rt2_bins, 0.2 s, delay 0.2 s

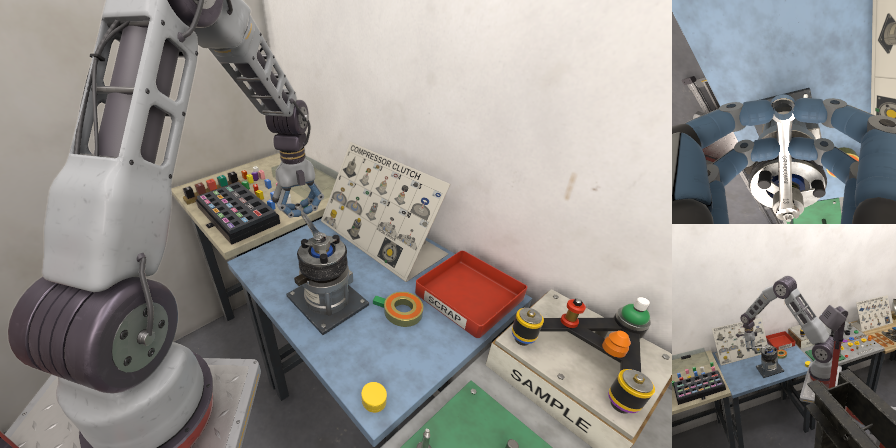R 773 -138 207, 0 0 -100, 47 -88 0, 13, tips 18 -15 130, 18 15 130, -18 11 130, -18 -11 130. Base. Camera -16 -313 709, 82 9 -56, 7 -100 -6

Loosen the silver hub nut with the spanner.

0 105 144 128 128 129 181 255 128 128 128 128 128 128 128 128 128 128 128 128 128 128 128
